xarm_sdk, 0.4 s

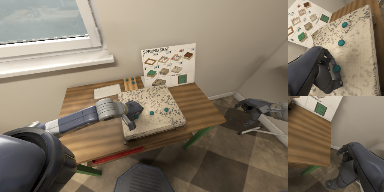R 447 -392 165, 0 0 -100, 100 7 0, 54, tips 15 0 124, 15 94 125, 6 44 75, -10 41 66, -21 39 59. L 386 113 81, 5 -3 -100, -85 52 -5, 10, tips 17 -29 106, 18 -64 109, 7 -44 64, -10 -41 57, -22 -40 52. Base. Head 11 50. Camera 108 14 611, 63 13 -77, 19 -98 0
right.set_servo_cartesian([447.3, -391.8, 165.2, -180.0, -0.3, 94.0])
right.set_gripper_position(482)
right.move_thumb(14.7, -0.5, 124.2)
right.move_index(14.9, 94.4, 125.1)
right.move_middle(6.2, 43.5, 74.5)
right.move_ring(-9.5, 40.7, 66.0)
right.move_little(-21.3, 39.4, 59.4)
left.set_servo_cartesian([385.9, 113.2, 81.4, -177.0, 0.1, -121.5])
left.set_gripper_position(86)
left.move_thumb(17.4, -29.0, 106.5)
left.move_index(17.5, -64.0, 108.6)
left.move_middle(6.7, -43.7, 64.4)
left.move_ring(-9.5, -40.8, 57.2)
left.move_little(-21.5, -40.5, 52.3)
base.move(0.0, 0.0, 0.0)
head.move(11.2, 49.8)

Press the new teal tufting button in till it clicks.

right.set_servo_cartesian([447.5, -391.8, 164.9, -180.0, -0.3, 94.0])
right.set_gripper_position(481)
right.move_index(14.9, 94.6, 125.1)
right.move_middle(6.2, 43.5, 74.6)
right.move_ring(-9.6, 40.4, 65.4)
right.move_little(-20.9, 39.4, 58.6)
left.set_servo_cartesian([385.4, 113.6, 79.4, -177.1, 0.1, -121.4])
left.set_gripper_position(165)
left.move_thumb(16.4, -23.6, 107.1)
left.move_index(16.5, -71.6, 107.5)
left.move_middle(6.7, -43.7, 68.1)
left.move_ring(-9.5, -40.0, 60.0)
left.move_little(-21.7, -39.9, 55.1)
base.move(-0.1, 0.0, 0.0)
